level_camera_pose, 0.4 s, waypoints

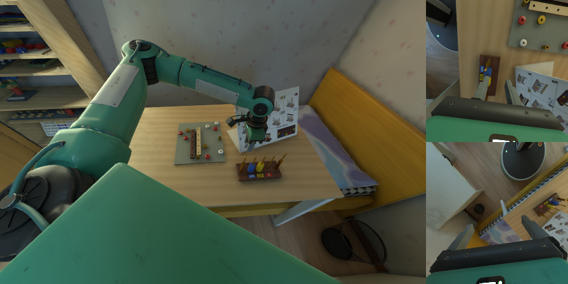R 516 194 21, 0 100 0, -89 0 45, 110. L 145 462 360, 0 100 0, -3 0 100, 37. Base. Head 27 51. Camera 657, 0 78 63, 100 0 0
R629548255500600500411500545110 L536615340500600500497500600037 B500500500 E500500

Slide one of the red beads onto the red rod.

L502621351499600500515500599037 E499500
